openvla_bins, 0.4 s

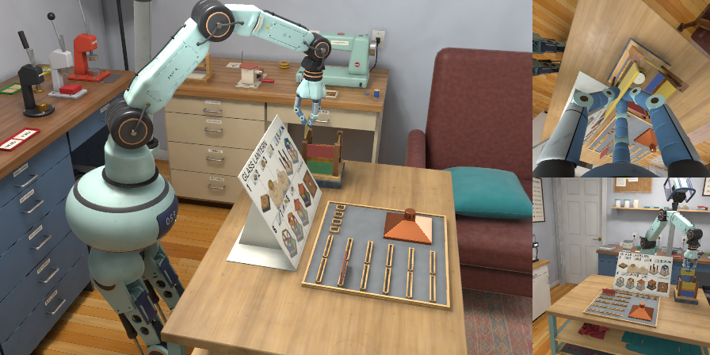R 139 -183 1845, -6 87 48, 98 15 -15, 1, tips 0 -10 147, 5 5 146, -7 5 145. Base. Camera 1780, 0 -88 -48

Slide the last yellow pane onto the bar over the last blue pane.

129 131 129 128 128 128 0 128 128 128 128 128 128 128 128 128 128 128 128
